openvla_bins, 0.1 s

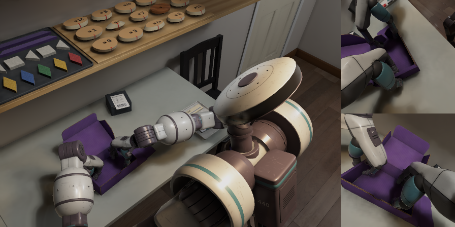R -240 219 1519, -14 76 63, -77 -48 41, 55, tips 22 21 153, 30 96 155, 6 96 154. L -363 307 1462, -24 82 52, -56 32 -77, 1, tips 22 -42 152, 25 -68 154, 9 -57 78. Base. Camera 2087, 7 -72 -69

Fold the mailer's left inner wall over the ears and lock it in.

122 129 135 128 128 128 120 128 128 128 128 128 128 128 128 128 128 128 128 128 128 128 0 128 128 128 128 128 128 128 128 128 128 128 128
